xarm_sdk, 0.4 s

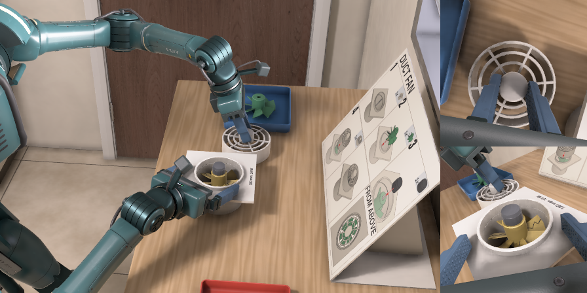R 504 37 79, 52 80 -28, 84 -55 0, 110. L 579 222 63, 35 -1 -94, -2 -100 0, 31. Base. Camera 546 -974 941, -2 79 -61, 100 3 1
right.set_servo_cartesian([503.7, 36.6, 78.9, 179.9, -73.5, 56.9])
right.set_gripper_position(850)
left.set_servo_cartesian([579.3, 222.5, 62.9, 179.8, -20.3, -0.8])
left.set_gripper_position(241)
base.move(0.0, 0.0, 0.0)

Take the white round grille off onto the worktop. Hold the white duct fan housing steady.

right.set_servo_cartesian([504.2, 35.9, 63.4, 180.0, -71.0, 56.8])
left.set_servo_cartesian([580.2, 222.6, 52.6, 179.7, -20.3, -0.4])
left.set_gripper_position(0)
base.move(-0.1, 0.0, 0.0)
